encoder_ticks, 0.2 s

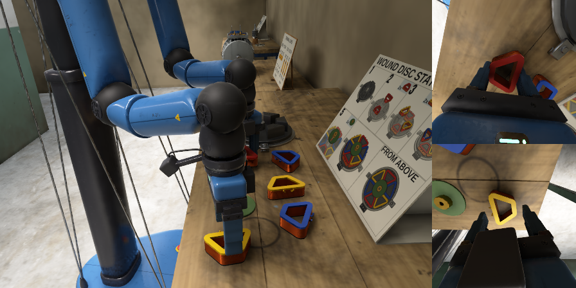R joints 32 7 99 0 -105 -54, 414 -426 53, 0 0 -100, 36 -93 0, 78. L joints -44 14 85 0 -99 -13, 396 -92 30, 0 0 -100, 84 54 0, 56. Torso joints 739. Base. Camera 506 -865 420, -21 89 -41, 98 20 -6
2415,2123,3174,2050,849,1439,78,1544,2204,3020,2049,918,1900,56,739,0,0,2048

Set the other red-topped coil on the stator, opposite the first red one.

2415,2122,3175,2050,848,1439,78,1562,2203,3094,2049,845,1860,46,740,0,0,2048
